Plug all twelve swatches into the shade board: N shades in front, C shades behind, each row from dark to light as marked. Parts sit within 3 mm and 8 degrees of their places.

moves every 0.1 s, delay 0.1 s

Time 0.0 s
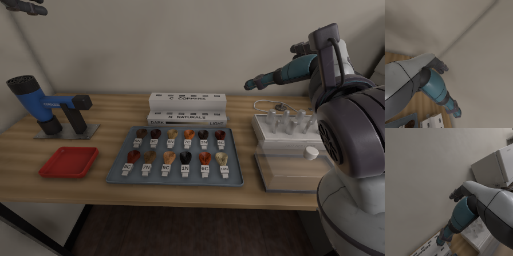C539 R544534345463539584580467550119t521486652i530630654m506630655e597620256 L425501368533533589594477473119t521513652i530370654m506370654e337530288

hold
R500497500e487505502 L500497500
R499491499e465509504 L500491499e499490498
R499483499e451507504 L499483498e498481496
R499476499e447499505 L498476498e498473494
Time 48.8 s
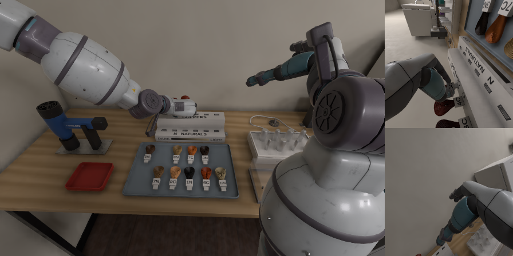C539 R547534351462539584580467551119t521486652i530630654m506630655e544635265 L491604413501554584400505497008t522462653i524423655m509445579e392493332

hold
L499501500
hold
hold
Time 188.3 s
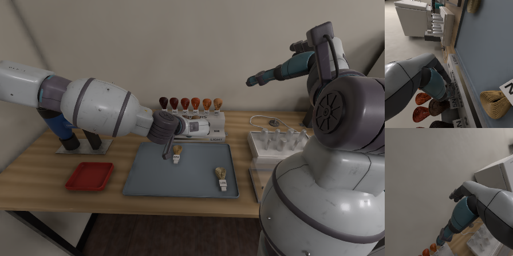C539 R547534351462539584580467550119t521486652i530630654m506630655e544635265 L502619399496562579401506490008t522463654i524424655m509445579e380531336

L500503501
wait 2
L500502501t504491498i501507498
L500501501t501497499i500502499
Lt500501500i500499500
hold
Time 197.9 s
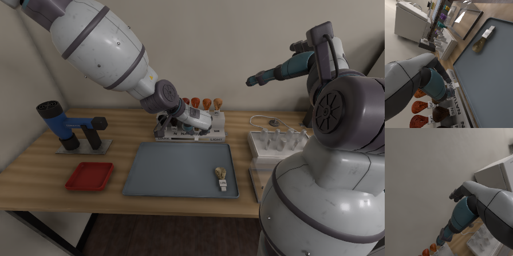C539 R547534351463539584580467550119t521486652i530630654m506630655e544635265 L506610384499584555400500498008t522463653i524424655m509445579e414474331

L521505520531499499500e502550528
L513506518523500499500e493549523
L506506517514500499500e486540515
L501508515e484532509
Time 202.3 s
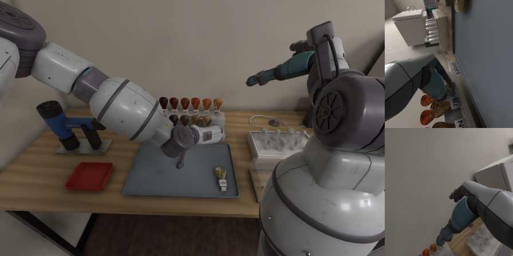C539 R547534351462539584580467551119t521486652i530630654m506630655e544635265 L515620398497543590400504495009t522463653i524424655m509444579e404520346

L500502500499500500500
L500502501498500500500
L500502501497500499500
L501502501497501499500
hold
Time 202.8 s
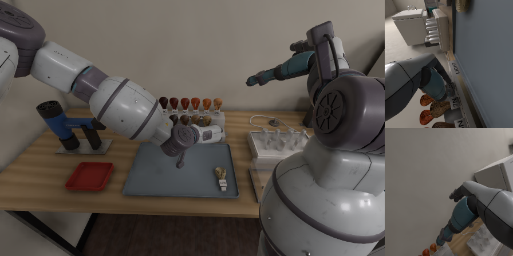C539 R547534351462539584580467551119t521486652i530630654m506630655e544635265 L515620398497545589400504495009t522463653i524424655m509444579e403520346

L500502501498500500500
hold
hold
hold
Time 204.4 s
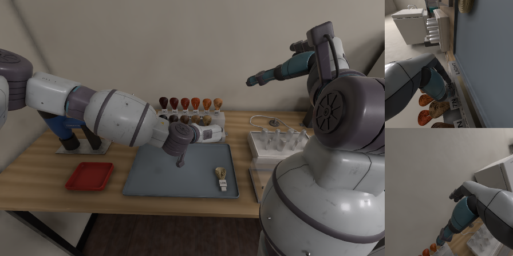C539 R547534351462539584580467551119t521486652i530630654m506630655e544635265 L515620398497547588400504495009t522464653i524424655m509444579e390539342

Lt500501500i500499500
Li500499500
L500499500t500503500i500496500
L500496497t499506500i499492500m500502504
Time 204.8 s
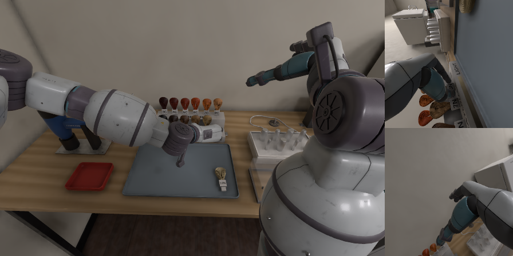C539 R547534351462539584580467551119t521486652i530630654m506630655e544635265 L515620398497547588400504495012t522466654i524423655m509444579e390539342

L501492492t499505499m499500507
L501489487497500500500t499501500m499500507
L502487483492500500500t500499500m500500508
L502485478482500500500i500499500m500500503
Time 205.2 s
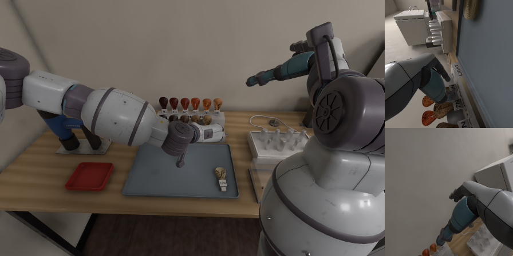C539 R547534351462539584580467551119t521486652i530630654m506630655e544635264 L515617395498548588400504495021t522471653i523416655m509445585e389537341

L503486473473501500500m500500503
L504486469469501500500m500500503
L504488468469500500500m500500503e504456495
L504491470471500500500m500500502e509459496
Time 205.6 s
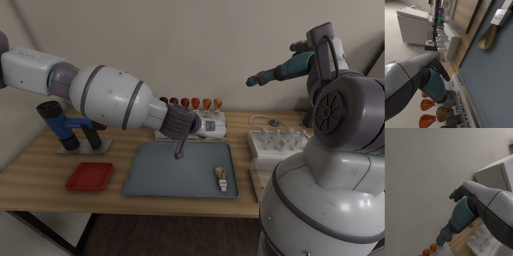C539 R547534351462538584580467551119t521486652i530630654m506630655e544635264 L517613383499574568400503495020t522470653i523414655m509445590e388523339

L503494474473500500500m500500502e513459496
L503495477475500500500e517456496
L502497478477500500500e519464497
L502498480479500500500e513479499
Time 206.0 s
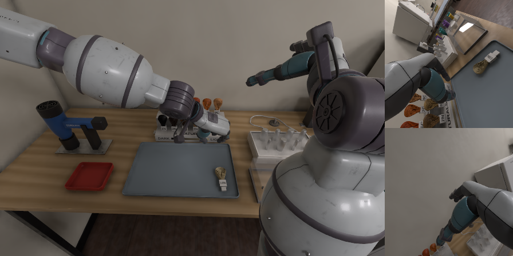C539 R547534351462539584580467551119t521486652i530630654m506630655e544635265 L518610370500594535400502495020t522470653i523414655m509445593e392506337

L502501481479500500500e503501502
L502503481480500500500e492522504
L501505478478500500500e489538506
L501509472472500500500
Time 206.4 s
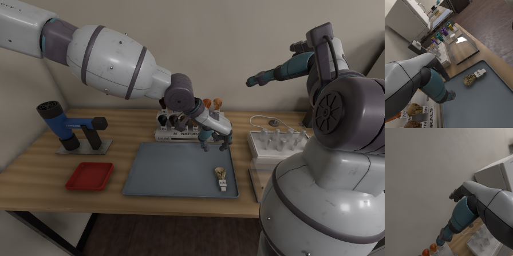C539 R547534351462539584580467551119t521486652i530630654m506630655e544635265 L519610360501600507400501494020t522470653i523414655m509445593e393505338

L502511470468501499500
L503514473467501499500e501541509
L503516479470500499500
L504516487479500499500
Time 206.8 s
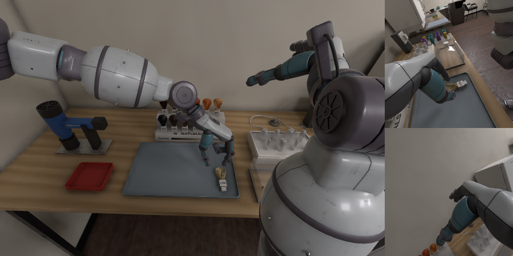C539 R547534350463539584580467551119t521486652i530630654m506630655e544634265 L520614346502594466400500495020t522470653i523414655m509445593e392522341

L504516493488500499500
L504512496495500500500
L503508497
hold
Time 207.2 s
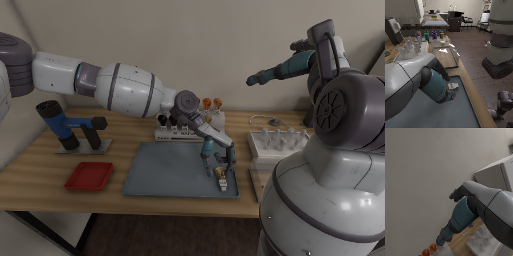C539 R547533350463539584580467551119t521486652i530630654m506630655e544634265 L522620341502585447400500495020t522470653i523414655m509445593e395532343

hold
hold
L504504498
L508507495500501500500
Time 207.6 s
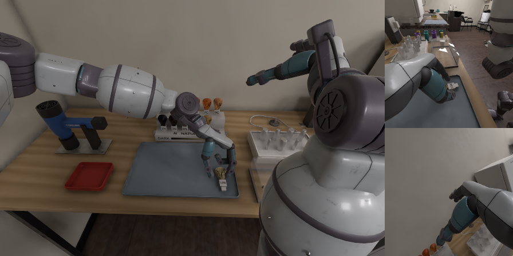C539 R547533350462539584580467551119t521486652i530630654m506630655e544634265 L522621341502585447400500495020t522470653i523414655m509445593e395532344

L508509494
L507509496
L504509497
L501509499
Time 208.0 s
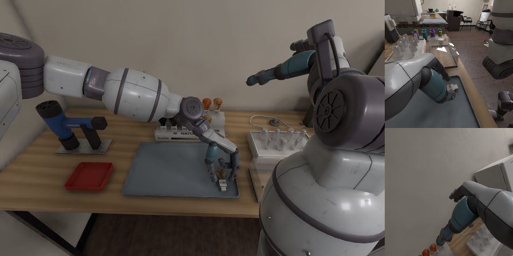C539 R547534350462539584580467551119t521486652i530630654m506630655e544634265 L525624339502585447400500496020t522470653i523414655m509445593e398533345

L499508500
L500508500
L500506500
hold
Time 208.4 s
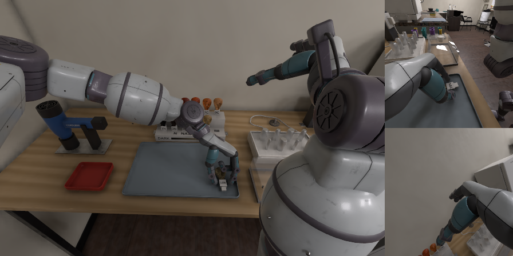C539 R547533350462539584580467551119t521486652i530630654m506630655e544634265 L526628339502585447400500496020t522470654i523414655m509445593e400535346

L500503499
Lt498499500
hold
Li499500500
Lt498497500i500502500
Lt498494500i500505500
hold
Lt499493499i501505500
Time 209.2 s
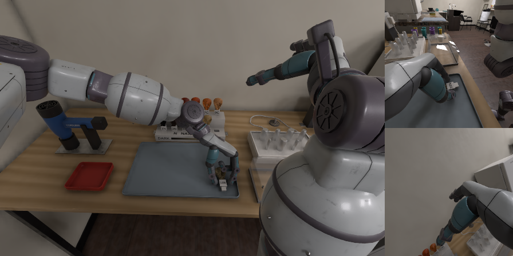C539 R547533350462539584580467551119t521486652i530630654m506630655e544634265 L526628339501585447400499496018t523469654i523416655m509445593e400535346

Lt499493499i501505500
Lt498493499i500505500
Li500505500
Lt498497499i500503499m500500499
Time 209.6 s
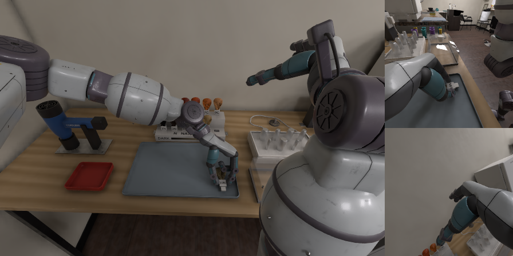C539 R547533350462539584580467551119t521486652i530630654m506630655e544634265 L526628339501585447400499496010t523464654i524422655m509445593e400535346

Lt499492497i501508497m500500496
Lt499487496i502512496
Lm500500496
Lm500500496
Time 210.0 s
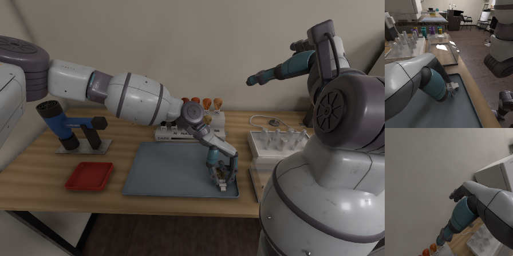C539 R547533350462539584580467551119t521486652i530630654m506630655e544634265 L526628339502585447400499496008t523463653i524424654m509445590e400535346

Lm500500496
Lm500500496
Lm500500496
hold
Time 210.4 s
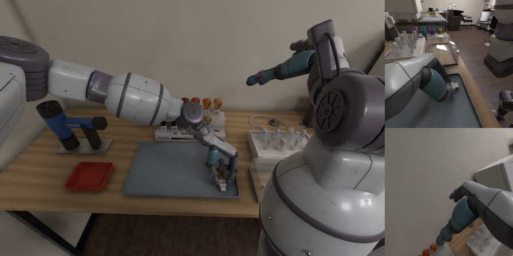C539 R547533350462539584580467551119t521486652i530630654m506630655e544634265 L526628339502585447400499496008t523463653i524424654m509445584e400535346

Lm500500496
hold
hold
L500498500m500499498
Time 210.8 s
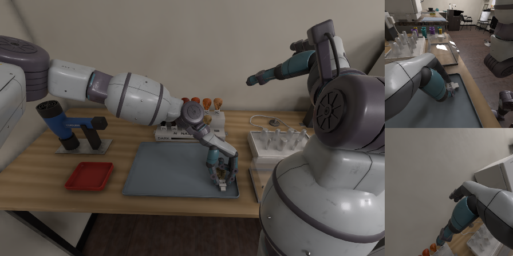C539 R547533350462539584580467551119t521486652i530630654m506630655e544634265 L526628339502585447400499496008t523463653i524424654m509445580e400535346

L500492500
L500486499501500499500t500489497i501509497
L500481500505500500500t502493499i501505499
L500478506514500500500t502495499i501504499m500500501
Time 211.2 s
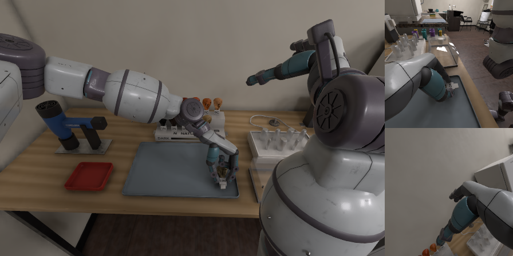C539 R547533350462539584580467551119t521486652i530630654m506630655e544634265 L526624339502585448400500496009t521463653i524424654m509444579e399534345

L500477514523500500500t502494499
L501477524530500500500t501493498i500507498e499453492
L502478531533500501500t501491498i501509498e506451492
L502482531529500501500t501489497i501510497m500500499e511450492
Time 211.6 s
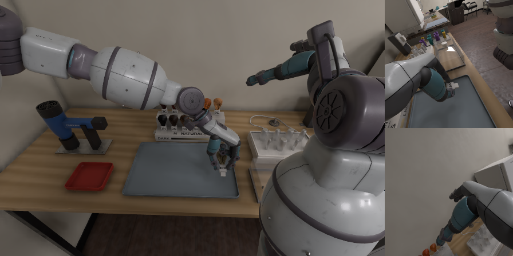C539 R547534351462538584580467550119t521486652i530630654m506630655e544635265 L526615348502598480400501496009t522463653i524423655m509444579e397519343

L502489526524501500500t502488497i502511497e515456493
L501494523521501501500i502512497e516463494
L501495521520500501500i502511497e515470495
L501496522520500501500e506488498
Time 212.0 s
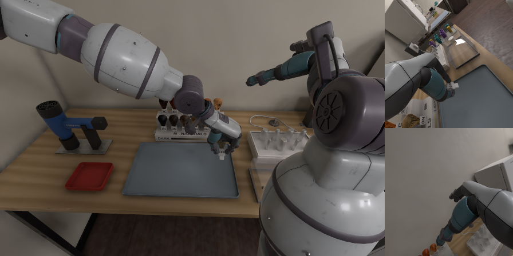C539 R547534351462539584580467551119t521486652i530630654m506630655e544635265 L526611360500599514400501497008t522463653i524424655m509444578e402501340

L501498522520501500500e494511502
L501500524521500500500e488528506
L502500527522500500500e486534507
L503501533527500500500
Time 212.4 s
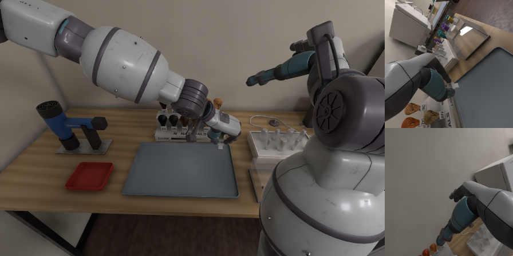C539 R547534351462539584580467551119t521486652i530630654m506630655e544635265 L527610371500591542400501497008t522463653i524424655m509444578e402502341

L503503539531500500500
L503502539532500500500
L501503535530500500500
L500505528522501500500
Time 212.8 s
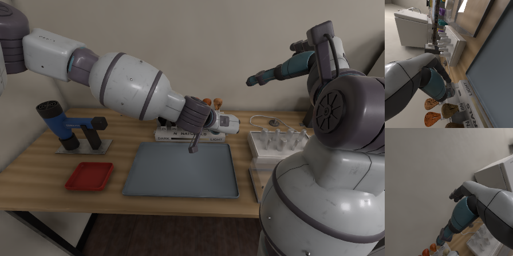C539 R547534351462539584580467551119t521486652i530630654m506630655e544634265 L528609388499566575400501498008t522463653i524424655m509444578e400518344

L498507522513501500500
L498508516
L498508510t503489497i501509497
L499507505t502493498i500505498
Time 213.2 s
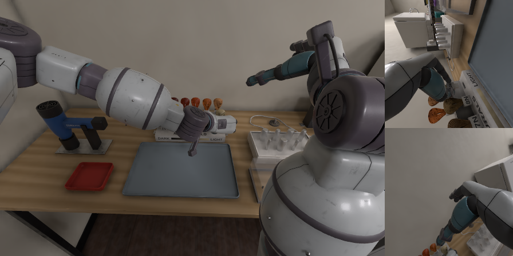C539 R547534351462539584580467551119t521486652i530630654m506630655e544634265 L527611397499553585400501499008t523463653i524424655m509444578e400526345

L500504502t502495499i500503499
L500503500i500504499m500500501
hold
Lt500495499m500501502
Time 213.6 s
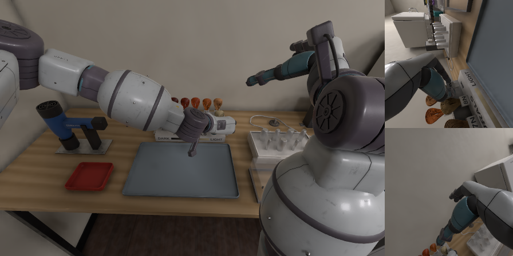C539 R547534351462539584580467551119t521486652i530630654m506630655e544635265 L527613398499553585400501499009t524463653i523423655m509444579e401528346

hold
hold
L500501500
L499503501500499500500t500496499m500500501
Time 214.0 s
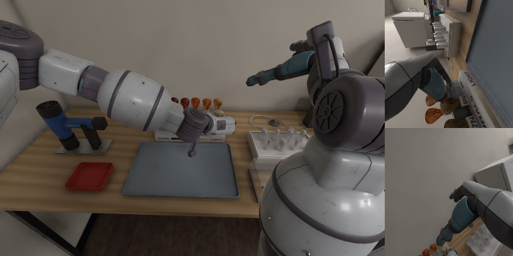C539 R547534351462539584580467551119t521486652i530630654m506630655e544635265 L527613398499553585400501499009t524463653i523423655m509445580e401528346

L499505501500499501500
L499506501i500504499m500500502
L500505500500500501500
L500504500
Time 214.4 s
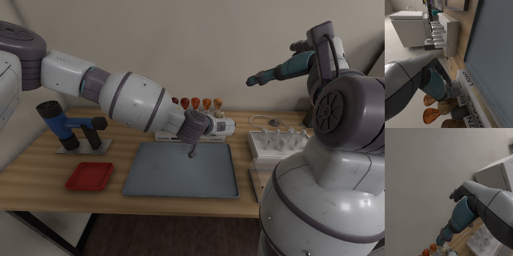C539 R547534351462539584580467551119t521486652i530630654m506630655e544635265 L526615398498553585400500498009t524463653i523423655m509445582e401528346

L500502500m500500501
L499502500
hold
L500502500
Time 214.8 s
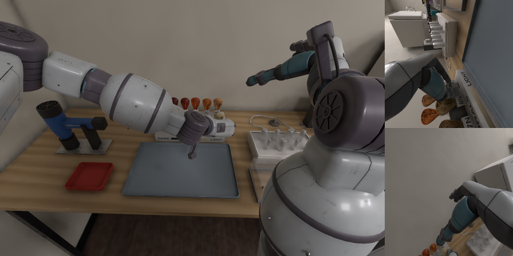C539 R547534351462539584580467551119t521486652i530630654m506630655e544635265 L526616398498553585400500498009t524463653i523423655m509445583e402529346

hold
L500502500
hold
L500502500
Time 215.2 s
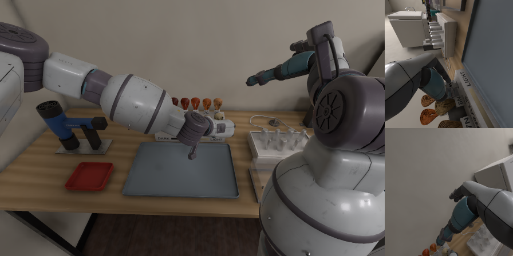C539 R547534351462539584580467551119t521486652i530630654m506630655e544635265 L526617398498553585400500498009t523463653i523422655m509445583e402529346

hold
L500501501
hold
hold
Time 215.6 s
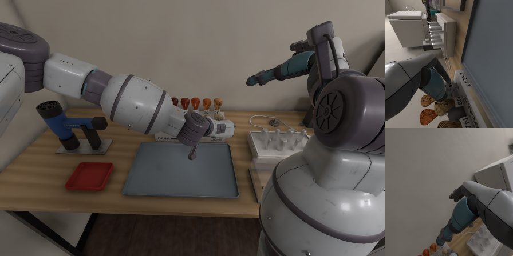C539 R547534351462539584580467551119t521486652i530630654m506630655e544635265 L526617398498553585400500498009t523463653i523422655m509445583e402530347

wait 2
L500502500
L500504500499499500500
L500506500499499499500
L500506501t501495499i501506499
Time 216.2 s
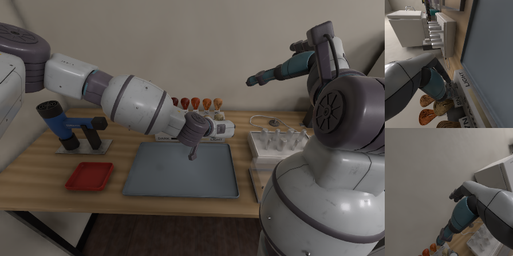C539 R547534351462539584580467551119t521486652i530630654m506630655e544635265 L526618398497554584400500497009t523463653i523422655m509445583e402530347

L499507501499499499500t502494499m500500498
L499506501t502493498i501507498m500499497
L500506501t502492498i501508497
L500506501500500499500t502492498i501509497m500499498
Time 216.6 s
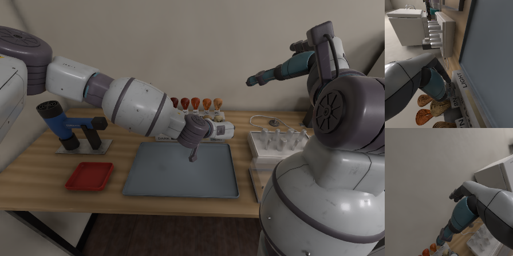C539 R547534351462539584580467551119t521486652i530630654m506630655e544635265 L526619398497554584400501496008t522462653i523423655m509445581e402531347

hold
Li501508498m500500499
Lt503491498
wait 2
L500503501499499500500
